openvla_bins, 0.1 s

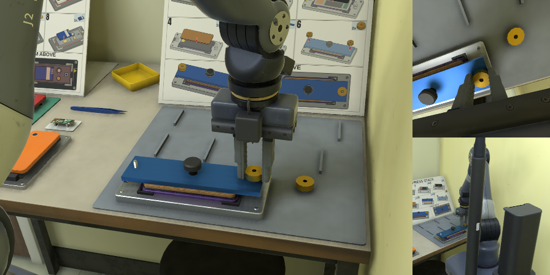R 71 49 685, 5 85 53, 95 12 -28, 25. Base. Camera 458, -6 -85 -53

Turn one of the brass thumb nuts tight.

128 128 128 129 131 128 0 128 128 128
